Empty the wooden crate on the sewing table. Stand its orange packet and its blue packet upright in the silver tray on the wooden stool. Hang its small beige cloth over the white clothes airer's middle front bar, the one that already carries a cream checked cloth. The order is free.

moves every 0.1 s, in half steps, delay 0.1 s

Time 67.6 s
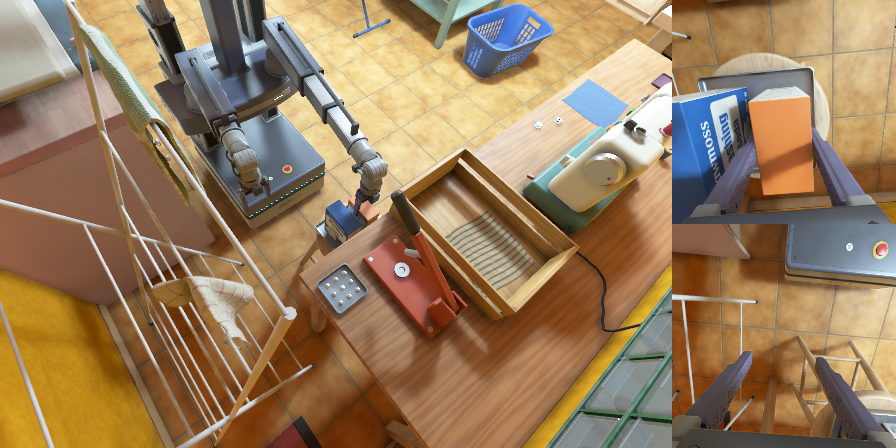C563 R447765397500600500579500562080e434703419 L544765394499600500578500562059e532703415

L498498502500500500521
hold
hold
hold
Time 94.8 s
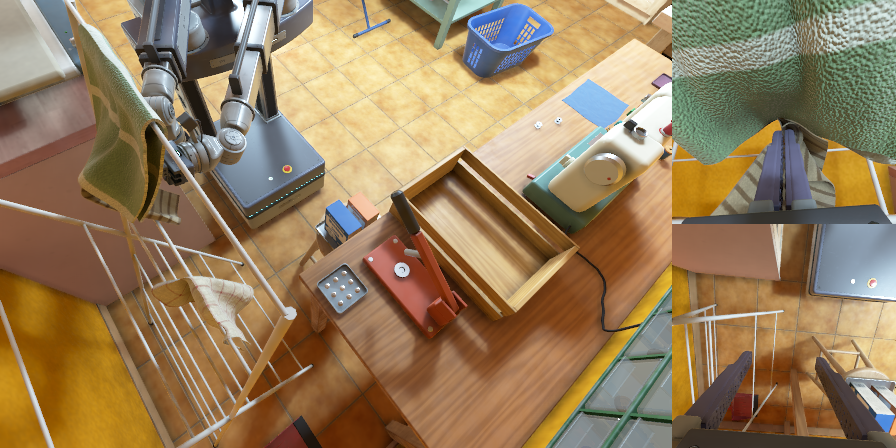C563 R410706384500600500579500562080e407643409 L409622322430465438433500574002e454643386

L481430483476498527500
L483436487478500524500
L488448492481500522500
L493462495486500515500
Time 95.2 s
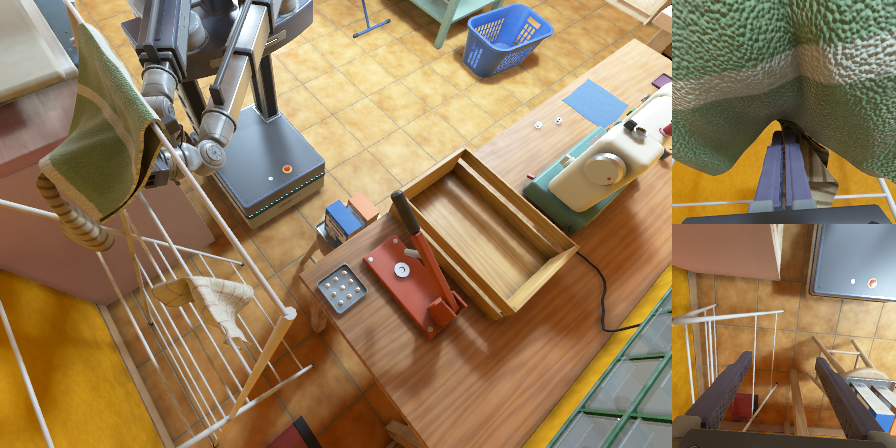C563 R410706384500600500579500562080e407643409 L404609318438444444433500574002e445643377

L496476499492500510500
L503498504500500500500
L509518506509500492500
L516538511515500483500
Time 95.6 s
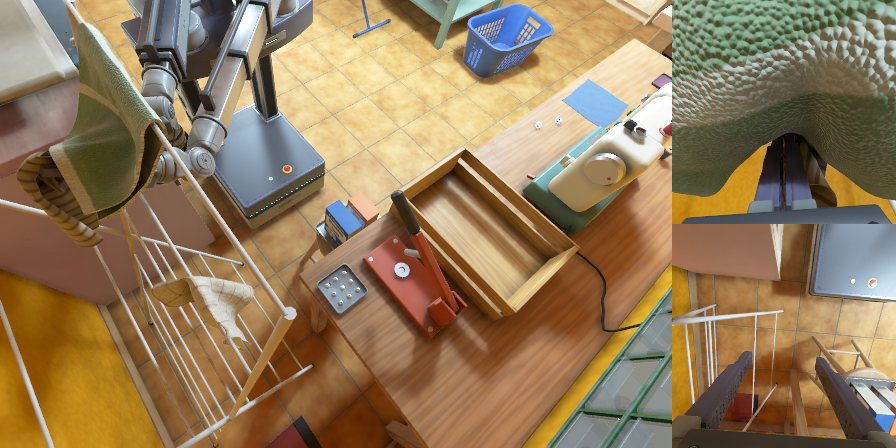C563 R410706384500600500579500562080e407643409 L402604317442437448433500574002e442643374

L519552515521500478500
L522562519522500474500
L524564520524500473500
L528566521524500473500
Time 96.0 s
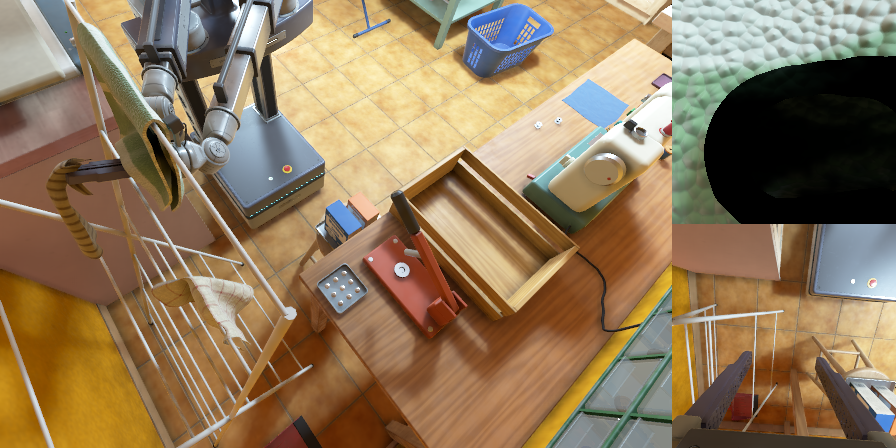C563 R410706384500600500579500562080e407643409 L406614319435452441433500574002e449643381

L531568525524500475500
L545562535520500476500
L557556545519500478500
L564556552519500480500
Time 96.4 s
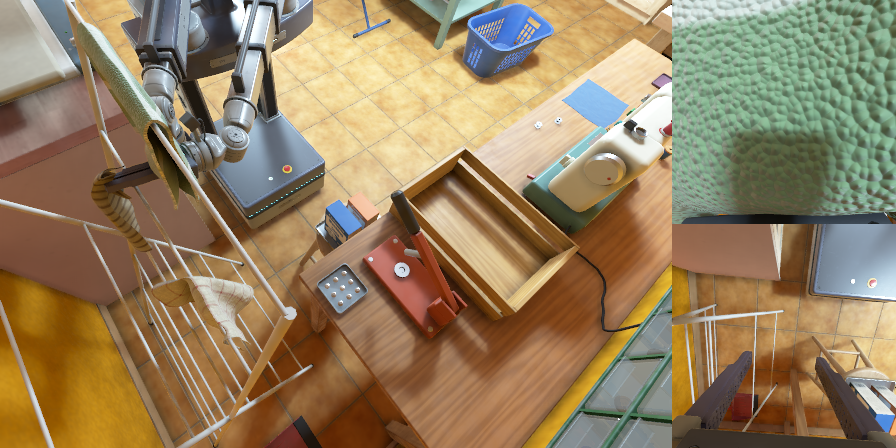C563 R410706384500600500579500562080e407643409 L412627324429473435433500574002e457643390

L562560550521500480500
L549566538520500476500
L537570528522500476500
L521566517520500476500
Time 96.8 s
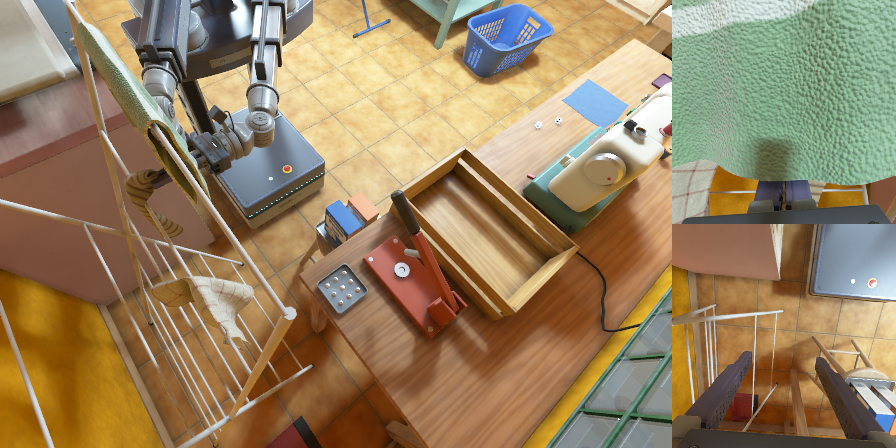C563 R410706384500600500579500562080e407643409 L424639334426492433433500574002e469643400

L512558510519500480500
L505542503514500485500
L503526504508500490500
L500512502
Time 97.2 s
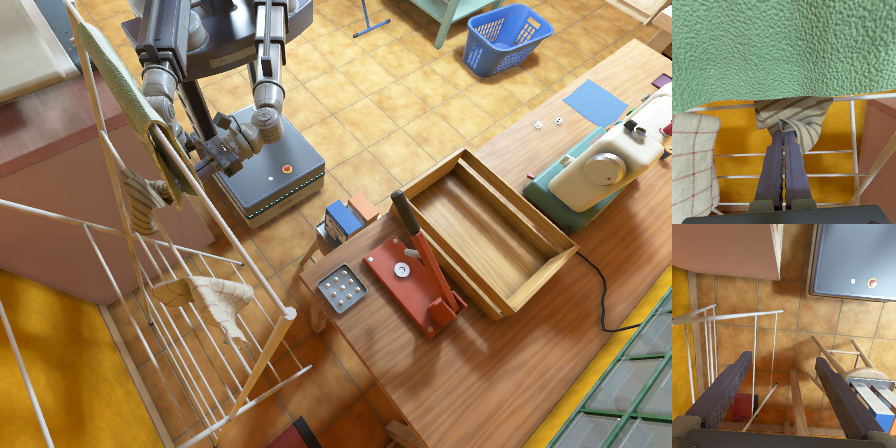C563 R410706384500600500579500562080e407643409 L427650336426511433433500574002e471643403

hold
hold
L502498502500500500500
hold
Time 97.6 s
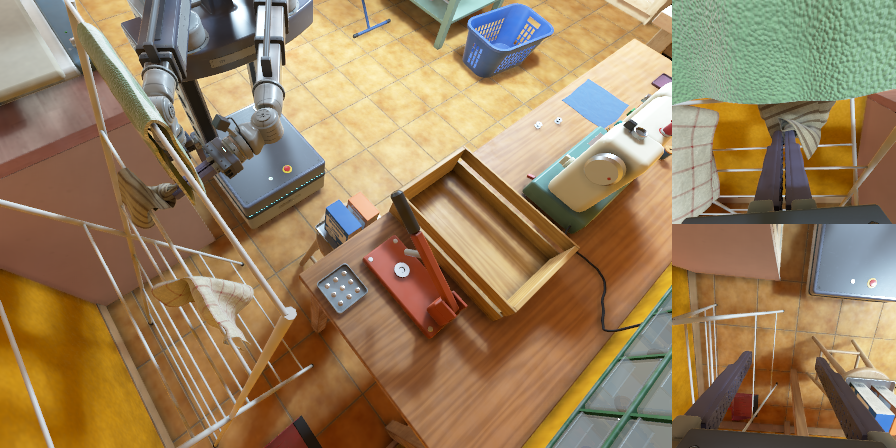C563 R410706384500600500579500562080e407643409 L426652336427514433433500574002e471643402

hold
hold
hold
hold
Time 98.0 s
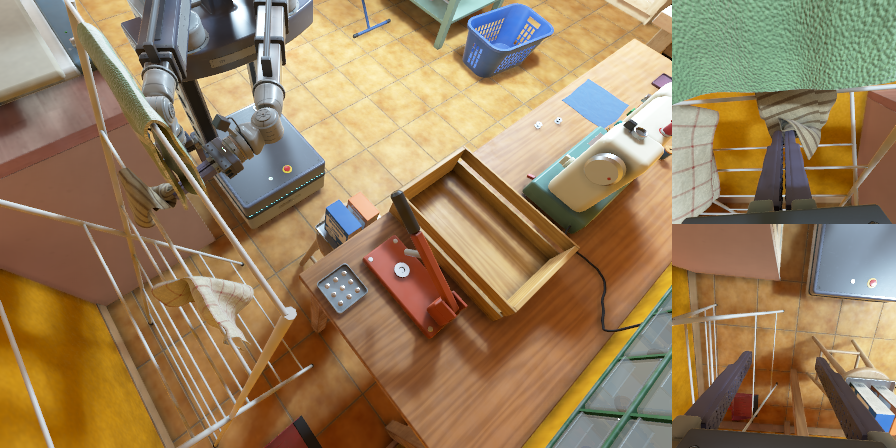C563 R410706384500600500579500562080e407643409 L427652336427514433433500574002e471643403

hold
hold
hold
hold
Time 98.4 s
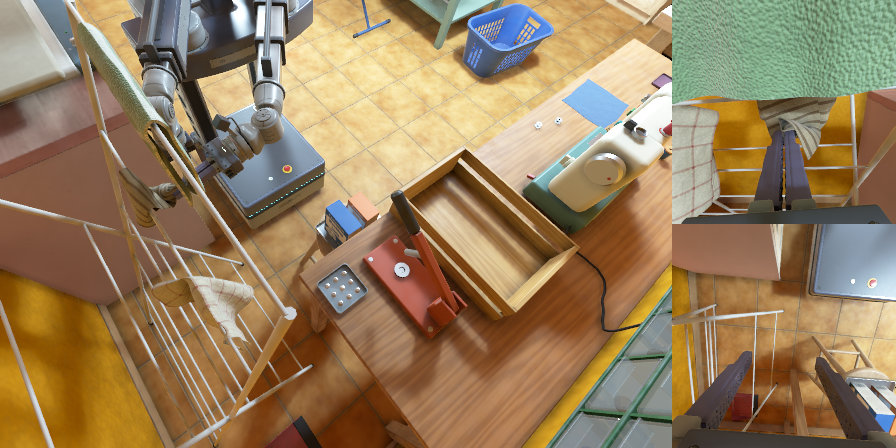C563 R410706384500600500579500562080e407643409 L427652336427514433433500574002e471643403

hold
hold
hold
hold
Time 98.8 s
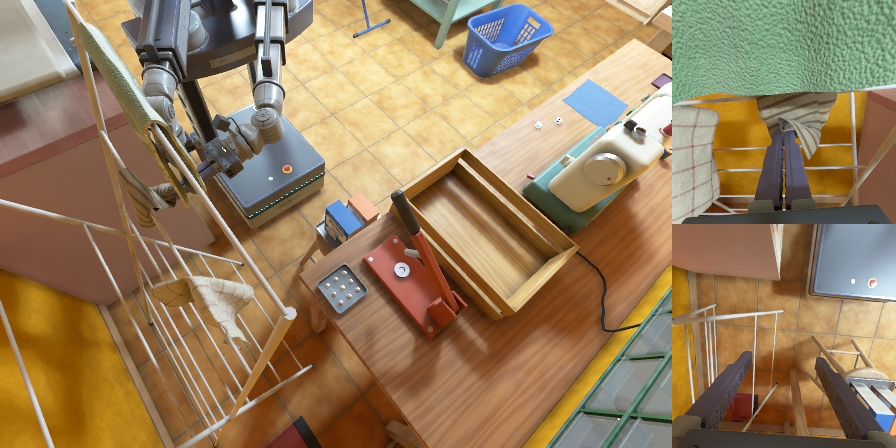C563 R410706384500600500579500562080e407643409 L427652336427514433433500574002e471643403

hold
hold
hold
hold
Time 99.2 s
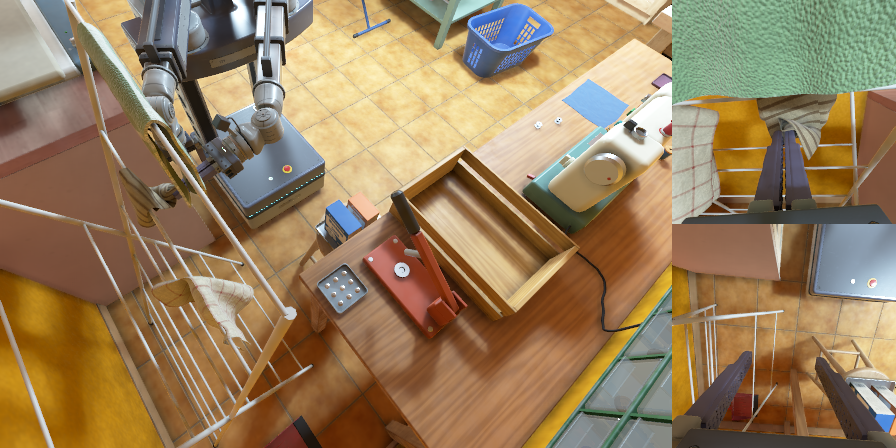C563 R410706384500600500579500562080e407643409 L427652336427514433433500574002e471643403

hold
hold
hold
hold
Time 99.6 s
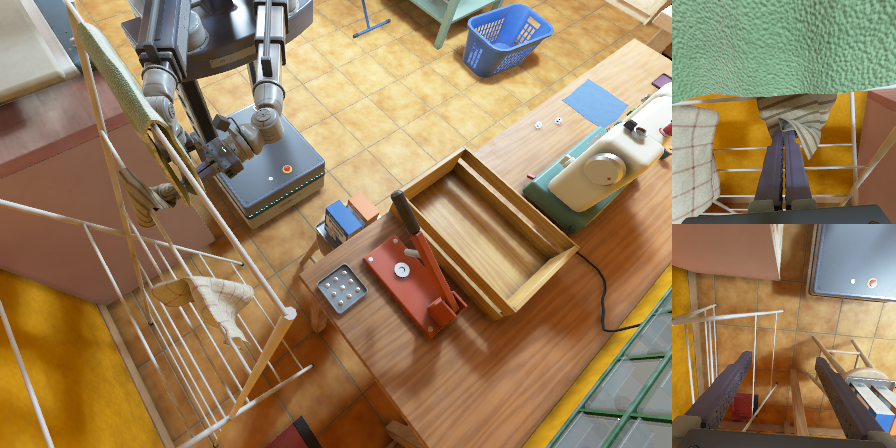C563 R410706384500600500579500562080e407643409 L427652336427514433433500574002e471643403

hold
L500482500495500507500
L498466498490502512500
L495446497485502519500
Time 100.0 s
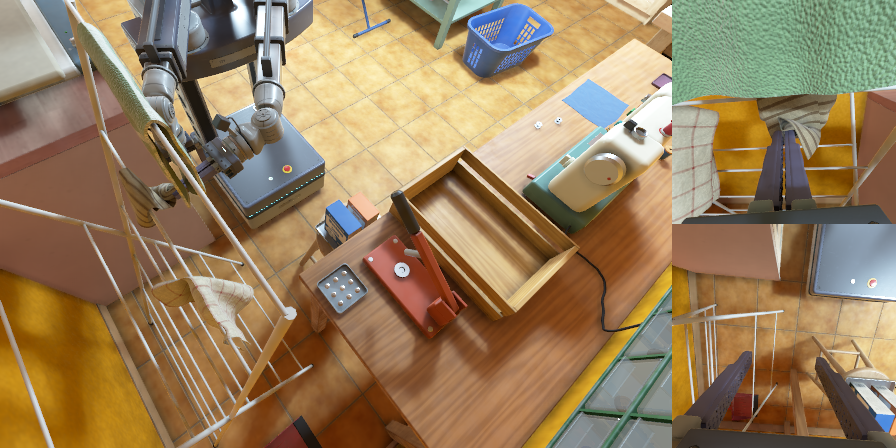C563 R410706384500600500579500562080e407643409 L427651336427512433433500574002e471643403

L493432493480500524500
L479426483478500524500
L465426472478500524500
L455430463480500524500
